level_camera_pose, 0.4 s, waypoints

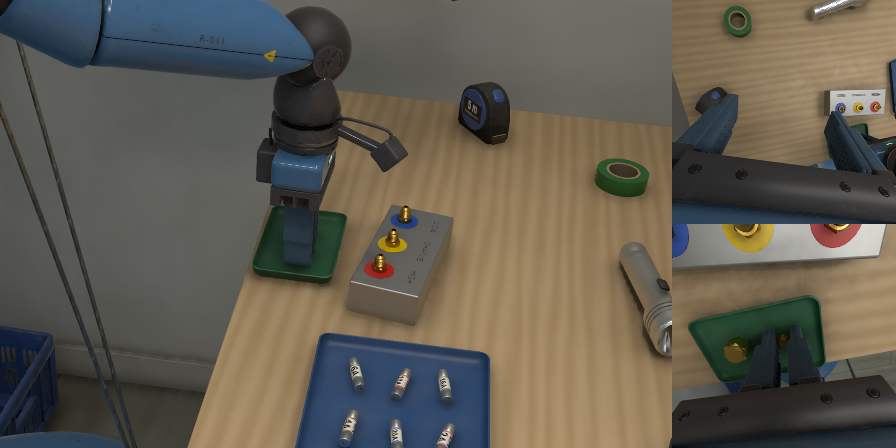R 4 635 980, 0 100 0, -17 0 -99, 14. L 185 404 1180, 31 92 -25, -48 -7 -87, 94. Camera 654, 3 53 85, 100 -7 0
R501659495500600500483500401014 L546601545531592475452493413094

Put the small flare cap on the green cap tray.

R501659495500600500483500401030
